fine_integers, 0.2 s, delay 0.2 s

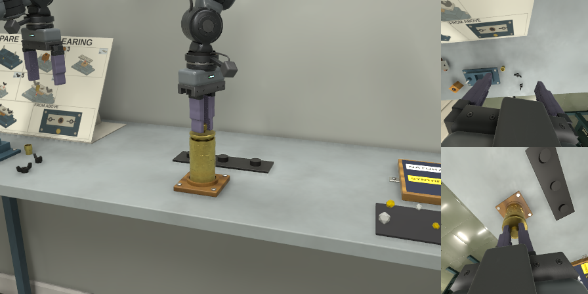R 367 -237 142, 0 0 -100, 99 -12 0, 19. L 324 221 202, 0 0 -100, 0 -100 0, 94. Base. Camera -388 -778 415, 79 52 -33, 55 -84 1
36659,-23682,14161,-23531,-20760,17,1881,32407,22068,20190,-31416,-2,-1,9400,0,0,0

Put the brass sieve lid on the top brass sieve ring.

36695,-23664,13333,-23557,-20756,-5,1312,32401,22071,20192,-31416,-2,0,9400,0,0,2
